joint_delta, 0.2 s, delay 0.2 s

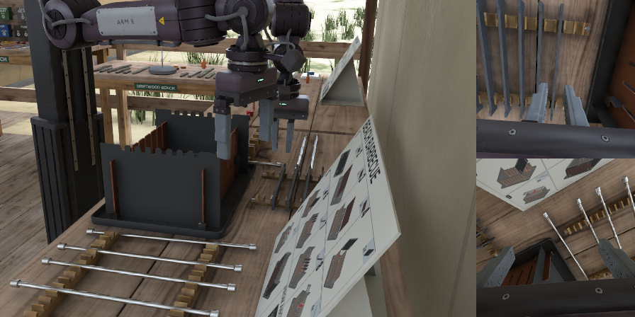R joints 30 -5 -3 68 -18 -99 23, 596 -143 221, 0 0 -100, 0 -100 0, 110. L joints 78 22 -121 72 -53 -1 -103, 500 149 117, 0 0 -100, -92 -40 0, 20. Torso joints 946. Base. Camera 1006 -745 457, -54 77 -34, 81 58 2

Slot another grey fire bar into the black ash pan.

R501500500499500500500500 L450467486425537507476500 B500500500
